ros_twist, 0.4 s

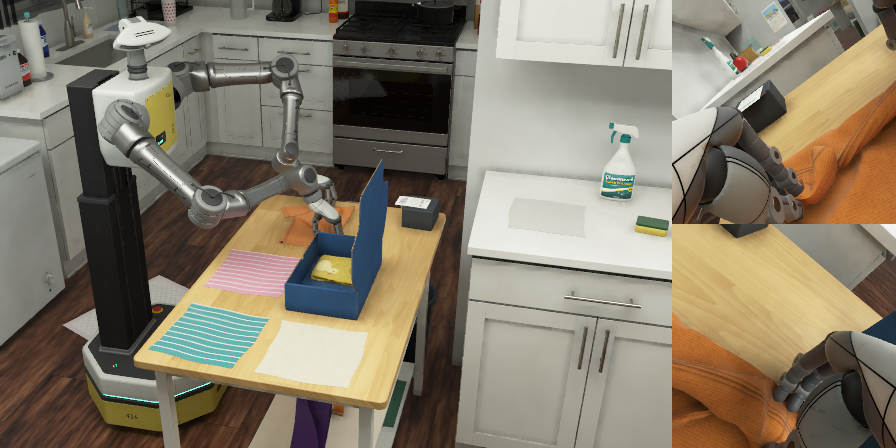R 707 -81 29, -19 0 -98, 98 -4 -19, 38, tips 14 24 134, 25 78 135, 6 77 136, -11 78 132. L 668 137 33, 31 -2 -95, -95 4 -31, 0, tips 17 -40 135, 26 -54 136, 8 -54 137, -11 -51 131. Base. Camera 1223 -2333 1245, -19 87 -45, 98 21 0

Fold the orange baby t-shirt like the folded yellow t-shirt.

right_twist: {linear: {x: -0.001, y: 0.004, z: -0.012}, angular: {x: 0.02, y: 0.15, z: 0.00}}
right_gripper: {position: 0.038}
right_thumb: {thumb_x: 0.000, thumb_y: 0.000, thumb_z: 0.000}
right_index: {index_x: 0.000, index_y: 0.000, index_z: 0.000}
right_middle: {middle_x: 0.000, middle_y: 0.000, middle_z: 0.000}
right_ring: {ring_x: 0.000, ring_y: 0.000, ring_z: 0.000}
left_twist: {linear: {x: 0.000, y: 0.000, z: 0.000}, angular: {x: 0.00, y: 0.00, z: 0.00}}
left_gripper: {position: 0.000}
left_thumb: {thumb_x: 0.000, thumb_y: 0.000, thumb_z: 0.000}
left_index: {index_x: 0.000, index_y: 0.000, index_z: 0.000}
left_middle: {middle_x: 0.000, middle_y: 0.000, middle_z: 0.000}
left_ring: {ring_x: 0.000, ring_y: 0.000, ring_z: 0.000}
cmd_vel: {linear: {x: 0.000, y: 0.000}, angular: {z: 0.000}}
